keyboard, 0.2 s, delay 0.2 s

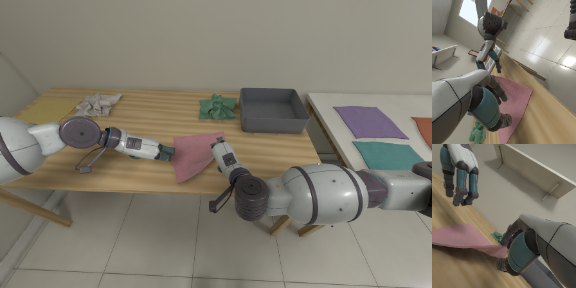R 17 504 378, -5 80 60, -32 -58 75, 34, tips 21 30 153, 30 85 155, 6 85 154. L -212 496 373, 14 89 44, -99 10 12, 34, tips 21 -31 153, 30 -85 155, 6 -86 154. Base. Head 0 49. Camera 1396, 0 75 66, 100 0 0

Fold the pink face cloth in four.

R> d1 r5 w9 k2 L> a1 r4 w10 k2 q3 l2
